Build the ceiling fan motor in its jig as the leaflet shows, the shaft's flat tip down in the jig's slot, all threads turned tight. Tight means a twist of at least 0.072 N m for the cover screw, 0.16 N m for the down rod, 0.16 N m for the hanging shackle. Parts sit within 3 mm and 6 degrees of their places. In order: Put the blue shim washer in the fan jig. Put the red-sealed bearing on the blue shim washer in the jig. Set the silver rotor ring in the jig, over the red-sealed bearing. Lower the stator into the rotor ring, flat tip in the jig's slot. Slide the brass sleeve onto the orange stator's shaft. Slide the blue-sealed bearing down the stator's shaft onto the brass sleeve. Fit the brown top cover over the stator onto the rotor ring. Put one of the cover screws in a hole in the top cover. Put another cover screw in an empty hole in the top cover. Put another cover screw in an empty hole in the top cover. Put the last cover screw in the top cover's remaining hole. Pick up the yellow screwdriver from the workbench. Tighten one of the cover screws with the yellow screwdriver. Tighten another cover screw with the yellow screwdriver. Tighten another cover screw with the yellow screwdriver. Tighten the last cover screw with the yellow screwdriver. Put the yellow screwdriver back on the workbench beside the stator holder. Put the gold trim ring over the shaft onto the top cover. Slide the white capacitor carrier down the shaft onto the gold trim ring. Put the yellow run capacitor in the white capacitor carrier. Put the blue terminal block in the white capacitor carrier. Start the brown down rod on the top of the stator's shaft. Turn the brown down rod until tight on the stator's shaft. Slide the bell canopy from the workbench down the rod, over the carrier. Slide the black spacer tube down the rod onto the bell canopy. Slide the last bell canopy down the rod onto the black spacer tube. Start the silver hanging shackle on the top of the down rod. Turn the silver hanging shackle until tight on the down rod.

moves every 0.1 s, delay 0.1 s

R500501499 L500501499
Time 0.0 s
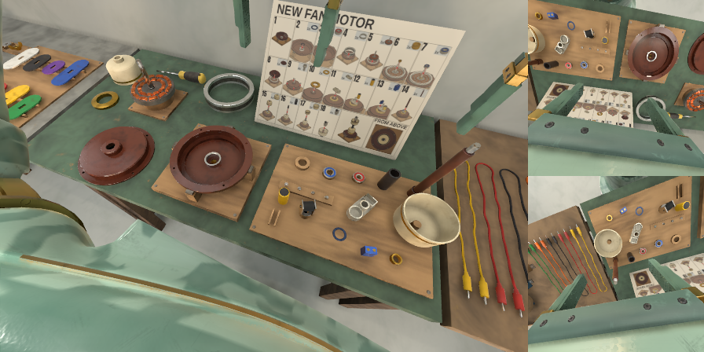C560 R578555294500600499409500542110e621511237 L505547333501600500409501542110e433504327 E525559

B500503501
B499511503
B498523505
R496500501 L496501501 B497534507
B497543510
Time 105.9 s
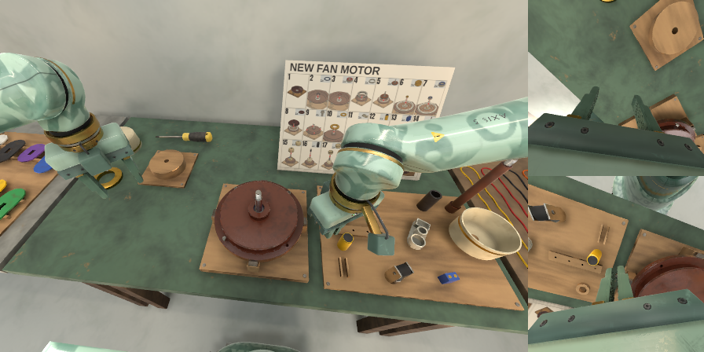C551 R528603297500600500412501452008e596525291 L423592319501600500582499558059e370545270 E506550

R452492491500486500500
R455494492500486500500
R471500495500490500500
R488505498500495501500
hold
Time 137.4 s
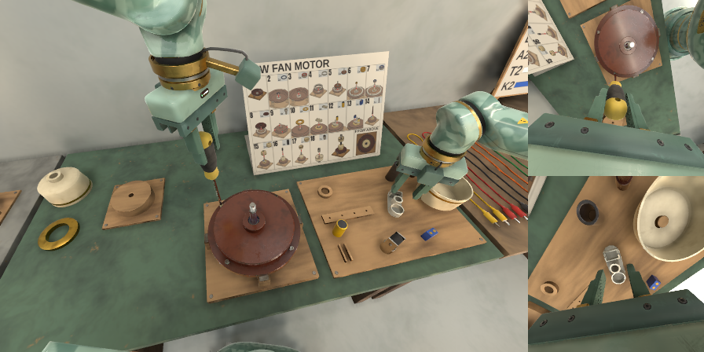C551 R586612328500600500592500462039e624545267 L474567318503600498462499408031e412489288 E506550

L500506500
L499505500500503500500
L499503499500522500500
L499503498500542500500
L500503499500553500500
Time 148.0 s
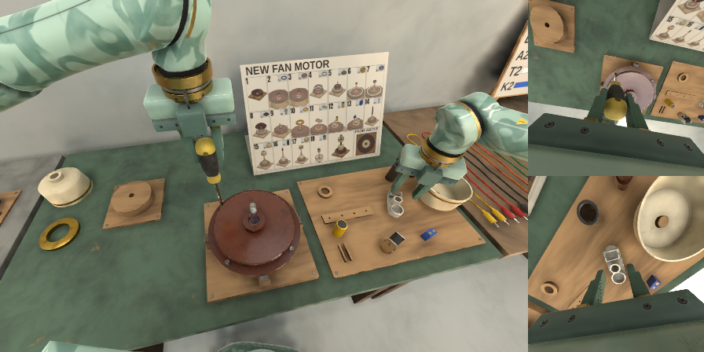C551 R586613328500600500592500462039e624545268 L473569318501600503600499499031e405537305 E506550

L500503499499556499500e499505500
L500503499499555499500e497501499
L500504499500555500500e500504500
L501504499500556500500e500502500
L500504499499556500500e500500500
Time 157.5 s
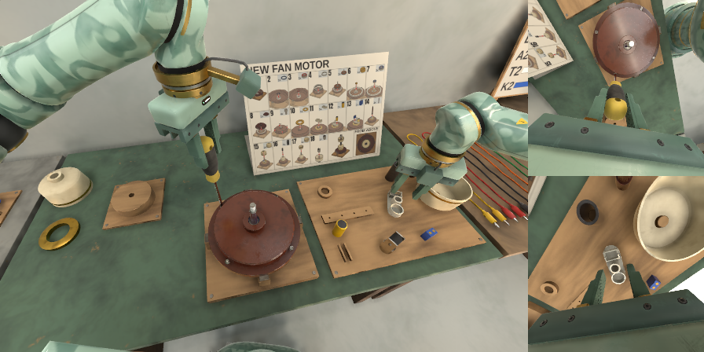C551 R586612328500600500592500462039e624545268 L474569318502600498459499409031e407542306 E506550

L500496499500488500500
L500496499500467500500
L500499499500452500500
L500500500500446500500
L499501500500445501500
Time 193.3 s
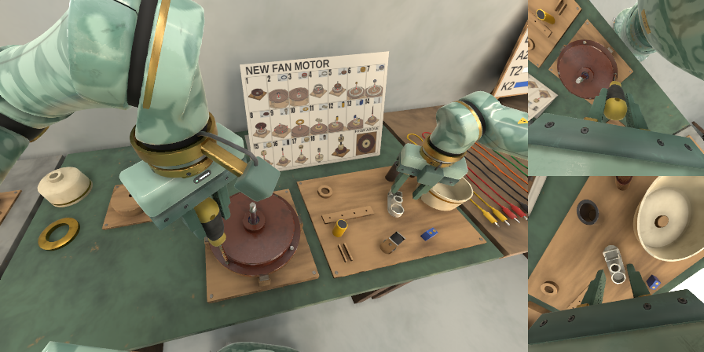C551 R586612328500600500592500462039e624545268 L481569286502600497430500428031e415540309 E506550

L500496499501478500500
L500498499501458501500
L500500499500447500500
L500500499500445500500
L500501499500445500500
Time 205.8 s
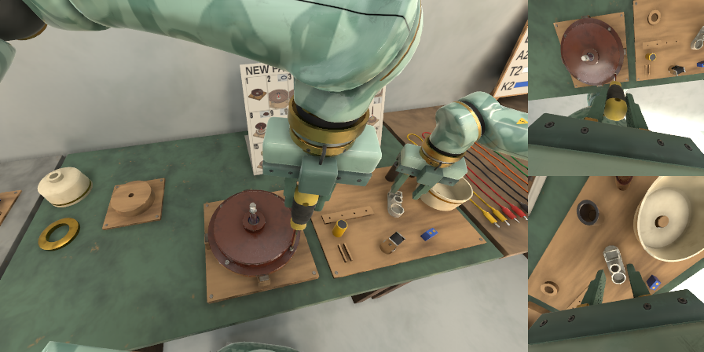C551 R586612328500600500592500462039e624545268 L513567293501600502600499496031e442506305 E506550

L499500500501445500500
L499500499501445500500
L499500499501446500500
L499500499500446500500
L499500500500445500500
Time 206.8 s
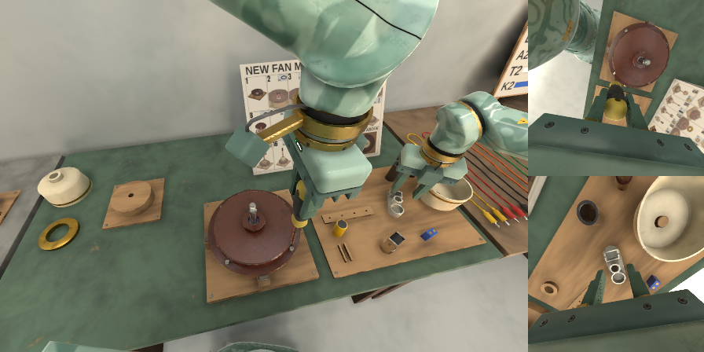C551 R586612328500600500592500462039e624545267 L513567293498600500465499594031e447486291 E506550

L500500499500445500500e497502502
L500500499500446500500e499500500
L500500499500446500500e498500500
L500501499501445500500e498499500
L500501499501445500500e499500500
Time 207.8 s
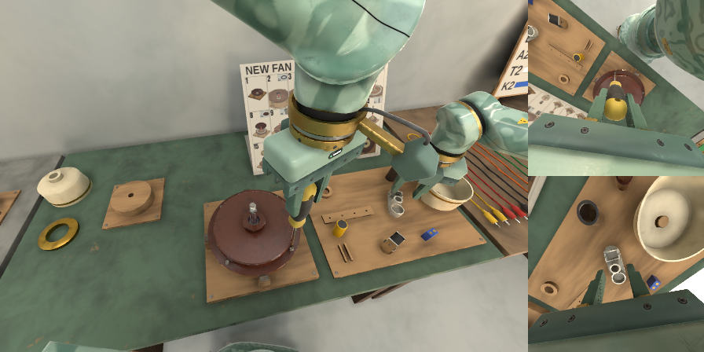C551 R586612328500600500592500462039e624545268 L513567293501600497420499440031e447483288 E506550

L500501500500500500500
hold
L500503499
L500505500
L500506500
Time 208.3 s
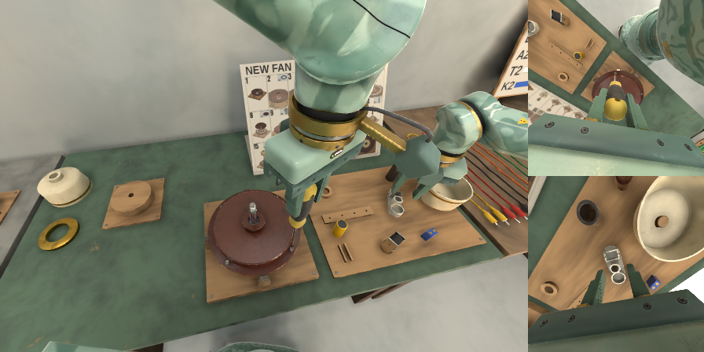C551 R586612328500600500592500462039e624545268 L514567293501600498421499439031e447483288 E506550

L500505500500504500500
L499503499501522500500
L499503499500542500500
L499503500500553500500
L499503501499555500500
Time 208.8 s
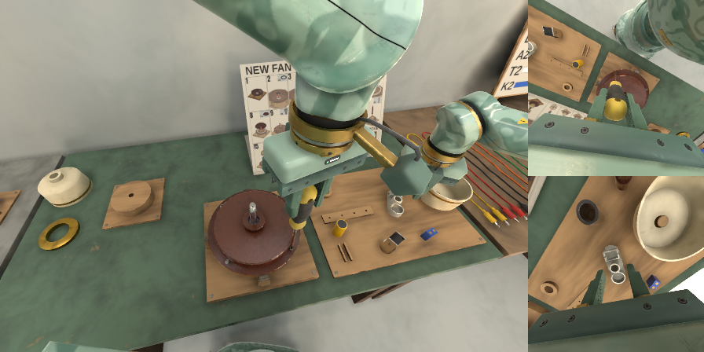C551 R586612328500600500592500462039e624545268 L514568293500600498407500464031e446487292 E506550

L499503501499556500500
L499503500500556500500
L499503500500556500500
L499503500500556500500
L499503501499555500500
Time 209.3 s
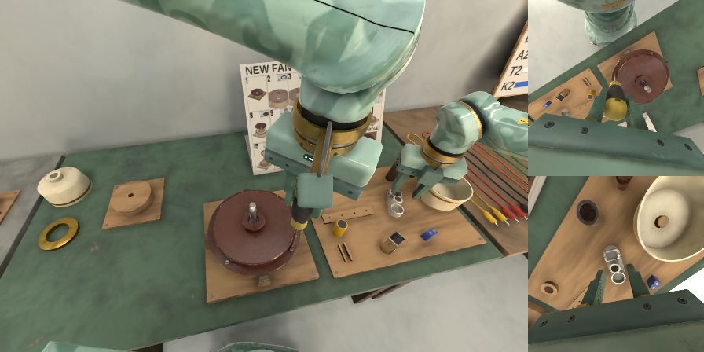C551 R586612328500600500592500462039e624545268 L513568293498600499419499558031e444500302 E506550

L499503501499555500500
L499503501500556500500
L499503500500556500500
L500503500500556500500e502530510
L500503501500556500500
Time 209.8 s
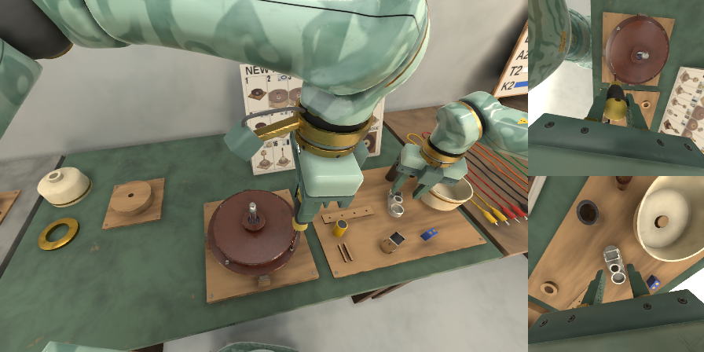C551 R586612328500600500592500462039e624545268 L513568293497600501504499600031e444513308 E506550

L500503501499555500500
L500503500500555499500e503530506
L500503499500556499500
L501503499500556499500
L501503500499556499500
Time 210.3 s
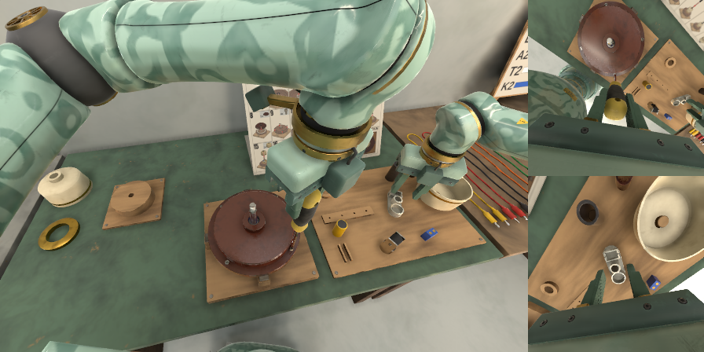C551 R586612328500600500592500462039e624545268 L513569294499600503590500543031e446530312 E506550

L500503500499555499500e502517501
L500503499499555499500e498509501
L500503499500555499500e498509501
L500503499500556500500e501507500
L500503499500556500500e499505500
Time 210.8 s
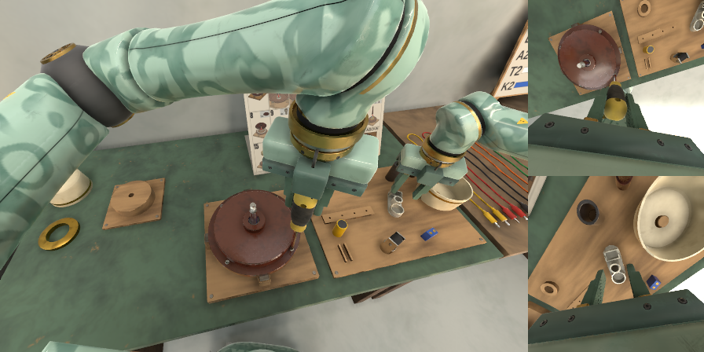C551 R586612328500600500592500462039e624545268 L513569294502600502591500458031e447535312 E506550

L500503499500556500500e499502500
L499503499500555500500e497503501
L499504500500555500500e499502500
L499504500500556500500e499501500
L499504500500556500500e500501500
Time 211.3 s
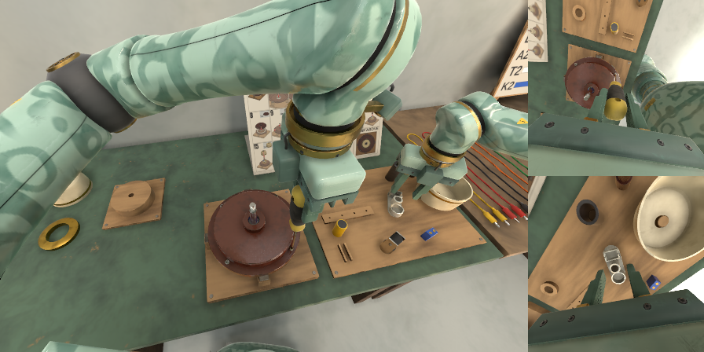C551 R586612328500600500592500462039e624545268 L513569293503600500514500401031e446537312 E506550

L499504500500555500500e501503500
L499504500500555501500
L499504500500552500500
L499504500500534500500
hold
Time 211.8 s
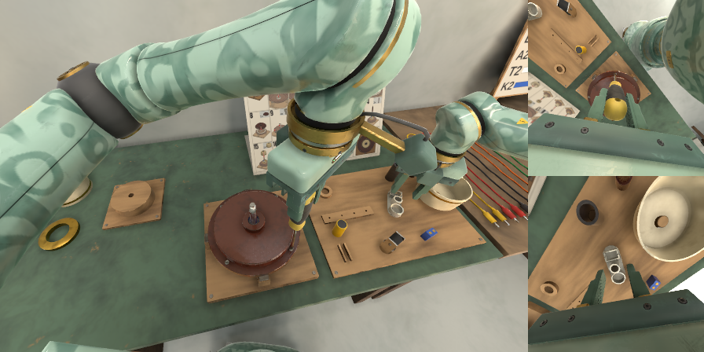C551 R586612328500600500592500462039e623545268 L513569293501600497422499437031e448541312 E506550

hold
hold
L500500500
L500496500501497500500
L500495500501479500500
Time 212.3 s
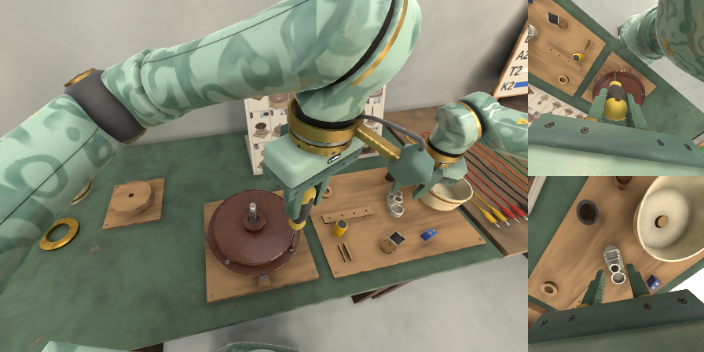C551 R586612328500600500592500462039e624545267 L513568293501600497420499440031e448540312 E506550

L500498499501458500500
L500500499500447500500
L500501500500446499500e492477499
L500500500500446499500
L500501500500445500500
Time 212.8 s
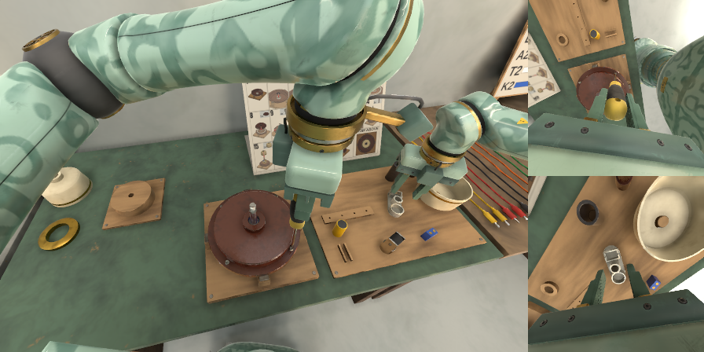C551 R586612328500600500592500462039e624545267 L513567293503600499485500401031e445531312 E506550

L500500500500445500500
L500500500500446500500
L499500500501446500500
L499501500501445500500e499474492
L499501500500445500500
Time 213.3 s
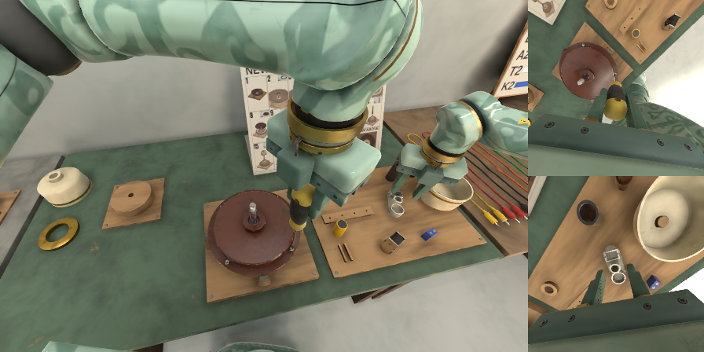C551 R586612328500600500592500462039e624545267 L513567293502600502574500433031e442517309 E506550

L499501500500445500500
L499500501500446500500
L500500500500446501500
L500500499500445500500
L499500500501445500500
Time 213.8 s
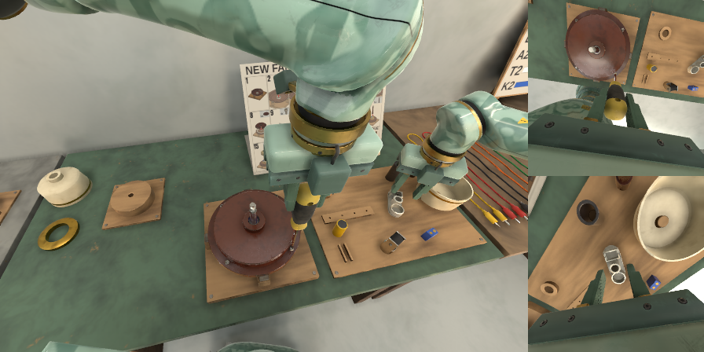C551 R586612328500600500592500462039e624545267 L513567294500600502597499525031e443503303 E506550

L498500500501446500500e506470480
L499500500500446500500
L499500499500445500500
L499501499500445500500
L500500499501445500500e505489489
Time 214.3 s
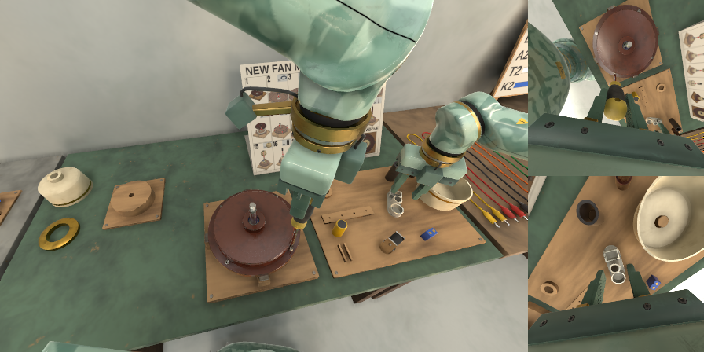C551 R586612328500600500592500462039e623545268 L513567294498600501532499595031e446489294 E506550

L500500499501446500500e502498497
L500501499500446500500e500501501
L499501499500446500500e499500501
L500500498500446500500e499503503
L500500498500445500500e497502502
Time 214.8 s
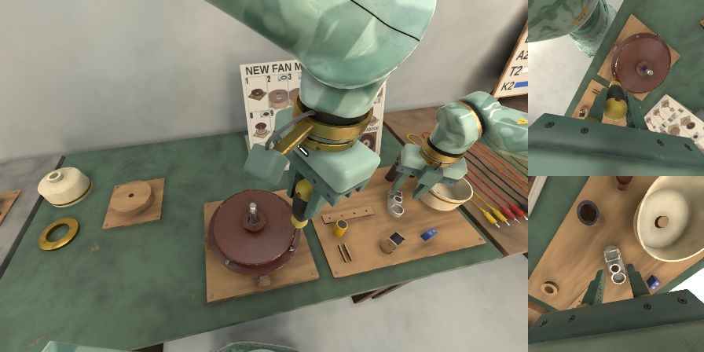C551 R586612328500600500592500462039e624545268 L513567293498600499432499573031e447487292 E506550

L500501499500445500500e497501501
L500501500500445500500e497500500
L500500499501446500500e499500500
L500500499501445500500e498498499
L500501499501445500500
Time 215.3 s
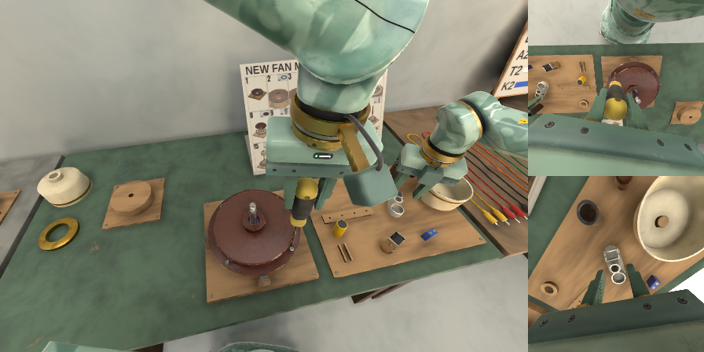C551 R586612328500600500592500462039e624545267 L513567293500600498400499494031e446487292 E506550

L500501499500449500500
L501500499500467500500
hold
hold
hold
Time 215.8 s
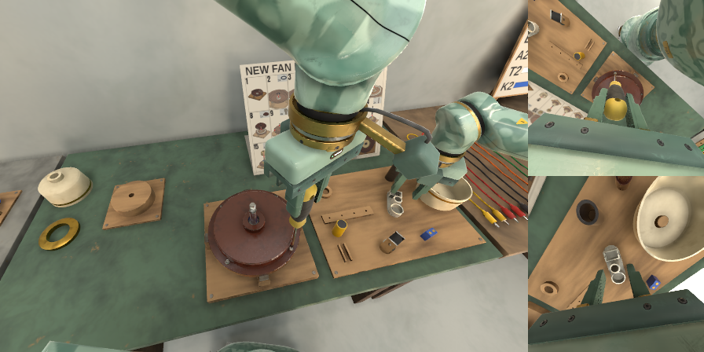C551 R586612328500600500592500462039e624545268 L514567293501600497421499439031e448482287 E506550

L499503500500500500500
L499505500
L499506500
L500505500500503500500
L499504500501522500500
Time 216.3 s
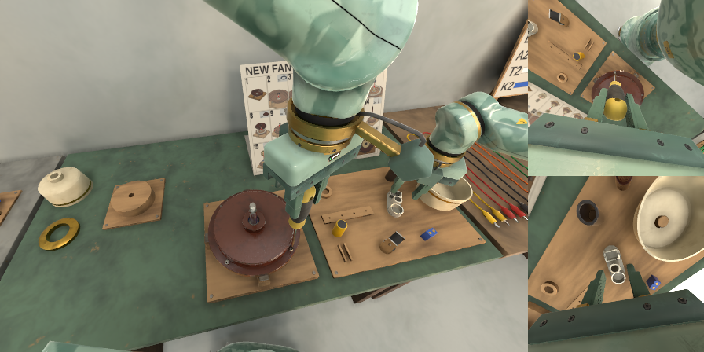C551 R586612328500600500592500462039e624545268 L513568293502600497421499439031e448483288 E506550

L499503499501542500500
L499503500500553500500
L499503501500555500500
L499503501500556500500
L499503500500556500500
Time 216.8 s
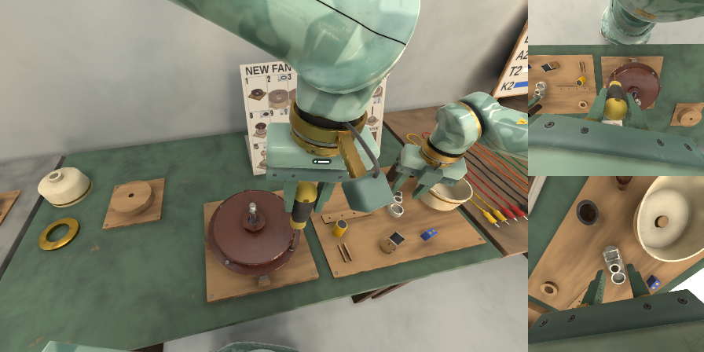C551 R586612328500600500592500462039e623545268 L513569293499600498401500512031e445492296 E506550

L499503500500556500500
L499503501500556500500
L499503501499556500500
L499503501500555500500
L499503500500555500500e501528512
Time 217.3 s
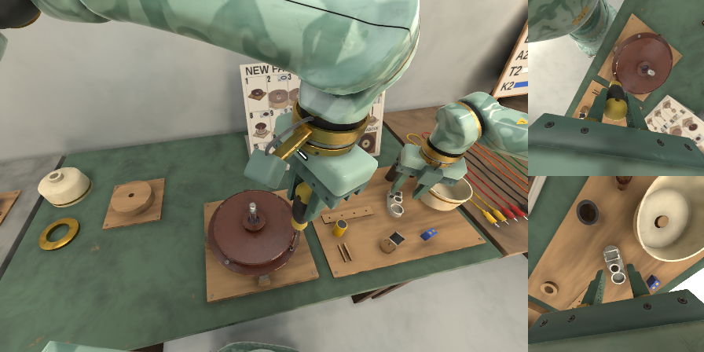C551 R586612328500600500592500462039e623545268 L513569293498600499456500590031e444505304 E506550

L500503500500556500500
L500503501500556500500
L500503501500556500500e502530509
L500503500500555500500
L500503500500555499500
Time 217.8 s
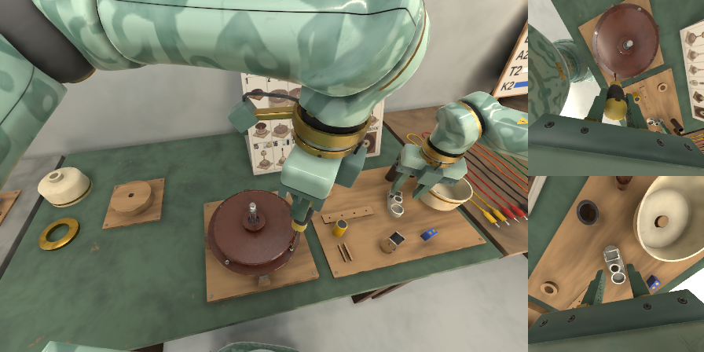C551 R586612328500600500592500462039e624545268 L513569294498600502551500586031e444519310 E506550

L500503500500556499500e503530505
L500503499500556499500
L501503499500555500500
L501503499500555500500e502520502
L500503499499555500500e500513501
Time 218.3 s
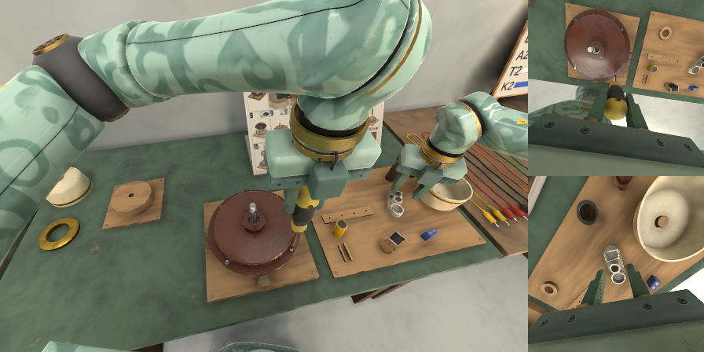C551 R586612328500600500592500462039e624545268 L513569294500600503600500505031e446532312 E506550

L499503499499556499500e497510501
L499503499499556500500e497507501
L500503499500555500500e499503500
L500503499500555500500e499501500
L499504499500555500500e499501500
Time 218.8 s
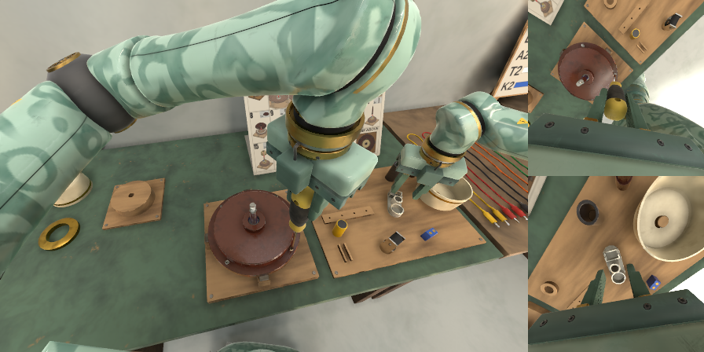C551 R586612328500600500592500462039e624545268 L513569294503600501551499414031e446537312 E506550

L499504499500555500500e499501500
L499504500500555501500e500500500
L499504500500556501500e501500500
L499504500500556501500e502502500
L498504500501555500500e503506500
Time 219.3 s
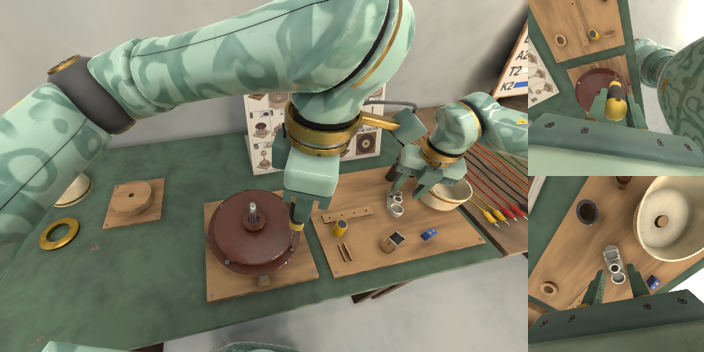C551 R586612328500600500592500462039e623545268 L513569293503600498465499406031e446538312 E506550

L498504500501552500500
L499504500501534500500
hold
hold
hold
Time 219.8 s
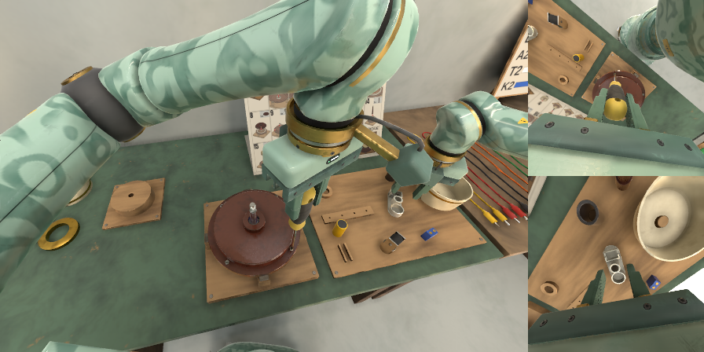C551 R586612328500600500592500462039e624545268 L513569293501600497419500441031e448541312 E506550

L500500500
L500496500500497500500
L500496500501478500500
L500498500501458500500
L500500500500448500500
L500500500500446500500e491477499
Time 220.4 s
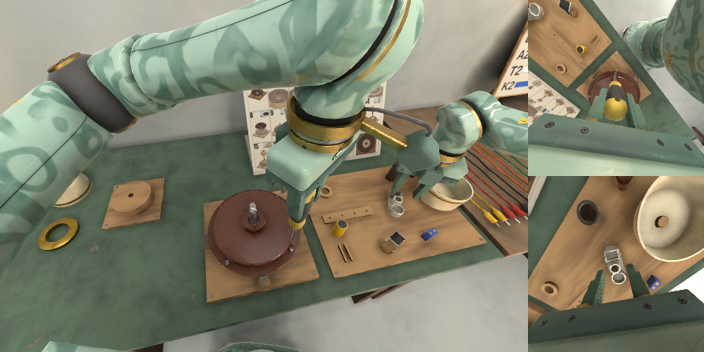C551 R586612328500600500592500462039e624545267 L513568293502600498440500420031e446536312 E506550

L500500500500445500500
L500500500500445500500
L500501500501445500500
L500501500501446500500
L500500500500446500500
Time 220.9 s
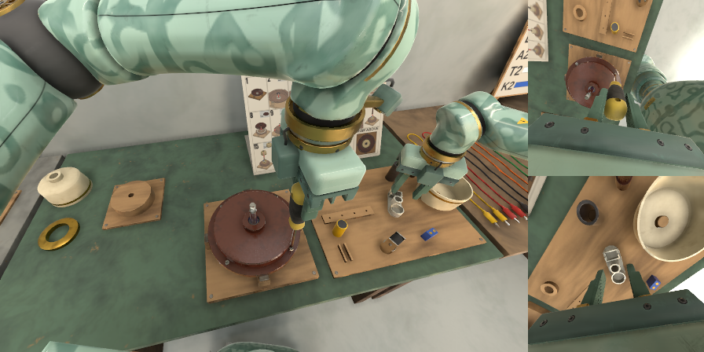C551 R586612328500600500592500462039e624545267 L513568293503600501534500406031e443523311 E506550

L499500500500445500500
L499500500501445500500
L499500500501445500500
L499500500500446500500
L499501500500446500500
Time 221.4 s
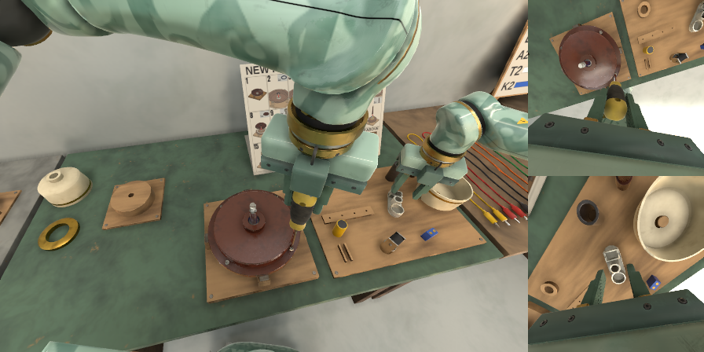C551 R586612328500600500592500462039e624545268 L513567294502600503597499476031e442507306 E506550

L499501500500445500500
L499500500501445500500
L499500500501446500500
L499500499500446500500
L499501499500445500500
